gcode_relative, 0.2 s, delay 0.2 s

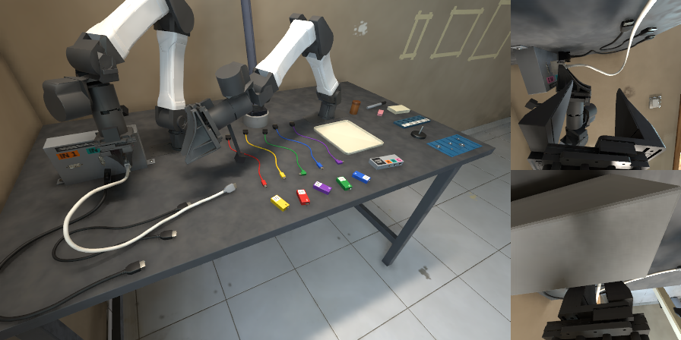R 185 -454 60, 22 0 -98, 1 100 0, 14. L 277 -311 102, 9 -94 -32, 95 -2 32, 75. Camera 772 -369 437, -70 34 -62, 42 91 3

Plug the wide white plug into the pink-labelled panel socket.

T1 G91 G1 X0.0 Y0.0 Z0.0 A0.0 B0.0 C0.0 S4.0
T2 G91 G1 X-0.8 Y1.4 Z0.0 A0.0 B0.0 C0.0 S75.0
